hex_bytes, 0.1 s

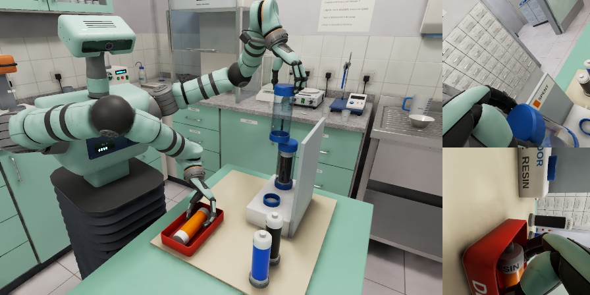R -68 502 597, -32 74 -59, 88 0 -48, 46, tips 13 9 105, 18 68 106, 3 68 106. L 173 153 714, 0 100 0, -69 0 73, 50, tips 13 -7 104, 18 -70 105, 3 -70 106. Base. Camera 536, 0 42 91, 100 0 0

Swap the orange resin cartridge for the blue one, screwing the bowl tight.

800800800800800800632800800800800800800800800800800800800800800800912800800800800800800800800800800800800
